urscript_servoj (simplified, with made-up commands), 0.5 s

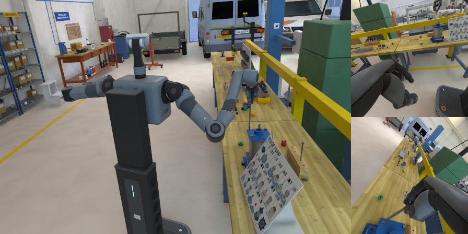R joints -27 48 60 128 79 -90 -8, 344 -547 403, 9 -2 -100, 99 7 9, 2, tips 16 37 123, 24 54 124, 6 56 124, -14 43 56. L joints -39 77 34 118 124 -77 -37, 335 381 283, -33 -27 -91, -65 76 0, 15, tips 17 -24 124, 25 -69 125, 6 -44 75, -13 -40 67. Torso joints 803. Base. Camera -1135 -792 933, 83 41 -38, 42 -90 -7
right: servoj([-0.4633, 0.8410, 1.0525, 2.2297, 1.3717, -1.5634, -0.1435])
right: rq_move(250)
right: set_thumb([0.016, 0.037, 0.123])
right: set_index([0.024, 0.054, 0.124])
right: set_middle([0.006, 0.056, 0.124])
right: set_ring([-0.014, 0.043, 0.056])
left: servoj([-0.6806, 1.3358, 0.5983, 2.0574, 2.1630, -1.3425, -0.6401])
left: rq_move(214)
left: set_thumb([0.017, -0.024, 0.124])
left: set_index([0.025, -0.069, 0.125])
left: set_middle([0.006, -0.044, 0.075])
left: set_ring([-0.013, -0.040, 0.067])
set_torso([0.803])
set_base([0.000, 0.000, 0.0000])

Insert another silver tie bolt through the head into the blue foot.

right: servoj([-0.4866, 0.7760, 1.0206, 2.2512, 1.3313, -1.5184, -0.1850])
right: rq_move(255)
right: set_thumb([0.020, 0.064, 0.111])
right: set_index([0.023, 0.040, 0.117])
right: set_middle([0.006, 0.042, 0.116])
right: set_ring([-0.013, 0.043, 0.056])
left: rq_move(213)
left: set_middle([0.006, -0.043, 0.075])
set_base([0.000, 0.000, 0.0001])
